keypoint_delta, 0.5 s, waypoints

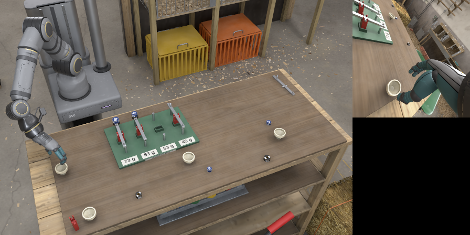R -438 1049 830, 0 100 0, 82 0 -58, 57, tips 13 4 104, 20 74 105, 5 74 105. Base. Camera 1160, 0 72 70, 100 1 0

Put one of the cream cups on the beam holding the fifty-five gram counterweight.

R503567501495499502503499498t500500500i500500500m500500500
